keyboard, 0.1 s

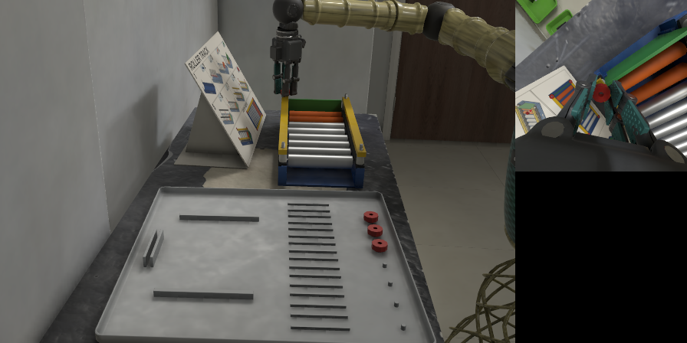R 87 458 1621, 0 100 0, 56 0 -83, 25. Base. Camera 1335, 0 41 91, 100 -1 0

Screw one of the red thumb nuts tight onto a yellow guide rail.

> z13
